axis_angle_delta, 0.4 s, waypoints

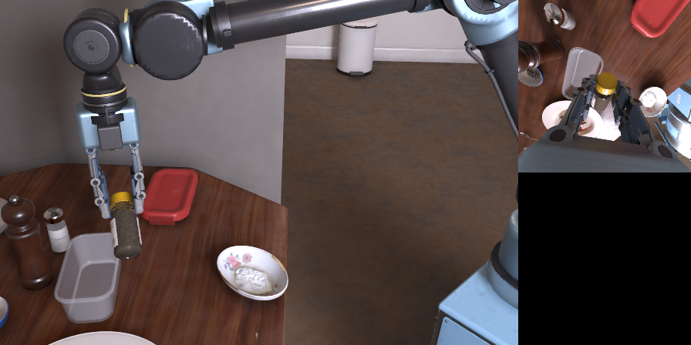R 697 680 157, -7 4 -100, -44 -90 0, 37. Camera 29 980 645, 63 -56 -53, -66 -75 0

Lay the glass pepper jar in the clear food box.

position: 2.3 5.5 -2.2; rotation: 0.45 0.69 -0.56 16.0; gripper: 2.8
